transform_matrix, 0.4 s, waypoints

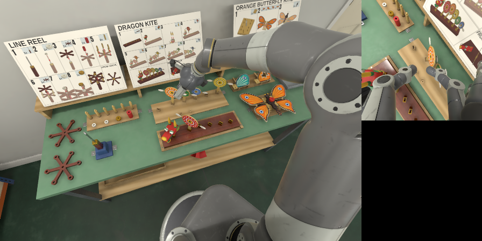R 381 537 201, -9 47 -88, 94 32 8, 21, tips 0 -24 176, 30 124 157, 0 21 178, -30 125 157. Base. Head 40 59. Camera -8 200 782, 39 33 -86, 64 -77 0
matrix: -0.317 0.944 -0.087 0.381 0.821 0.319 0.473 0.537 0.474 0.079 -0.877 0.201; gripper: 0.021; thumb: 0.000 -0.024 0.176; index: 0.030 0.124 0.157; middle: 0.000 0.021 0.178; ring: -0.030 0.125 0.157
base: 0.000 0.000 0.000
head: 0.693 1.033

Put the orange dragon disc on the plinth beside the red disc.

matrix: -0.392 0.910 -0.134 0.406 0.780 0.407 0.476 0.595 0.488 0.082 -0.869 0.191; thumb: 0.000 -0.023 0.176; middle: 0.000 0.020 0.178; ring: -0.030 0.124 0.158
